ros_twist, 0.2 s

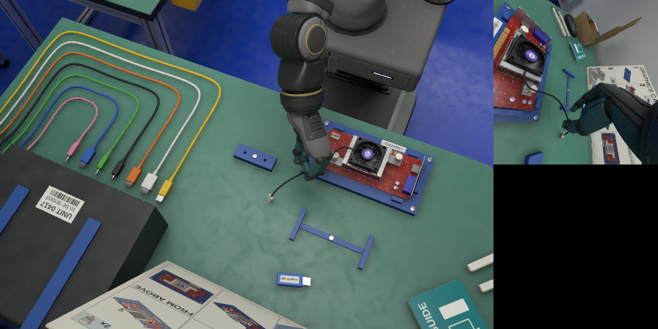R 522 59 73, 24 -20 -95, 63 77 0, 10, tips 13 23 105, 13 56 106, 5 37 62. Base. Camera 845 165 801, -36 -24 -90, -41 91 -8

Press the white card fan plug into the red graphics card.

twist: {linear: {x: 0.003, y: 0.001, z: 0.022}, angular: {x: 0.00, y: 0.00, z: 0.00}}
gripper: {position: 0.010}
thumb: {thumb_x: 0.000, thumb_y: 0.000, thumb_z: 0.000}
index: {index_x: 0.000, index_y: 0.000, index_z: 0.000}
middle: {middle_x: 0.000, middle_y: 0.000, middle_z: 0.000}
cmd_vel: {linear: {x: 0.000, y: 0.000}, angular: {z: 0.00}}
